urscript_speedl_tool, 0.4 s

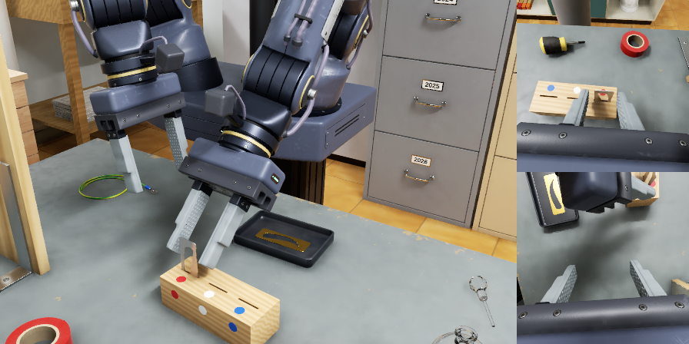R -132 299 617, 20 97 -16, -61 0 -79, 75. L -72 329 482, -43 70 -57, -80 0 61, 39. Camera 398, 0 44 90, 100 0 0

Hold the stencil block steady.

speedl(in_tool([0.000, 0.000, 0.000, 0.00, 0.00, 0.00]), a=5) # right
rq_move(81) # right
speedl(in_tool([0.000, 0.000, 0.000, 0.00, 0.00, 0.00]), a=5) # left
rq_move(255) # left
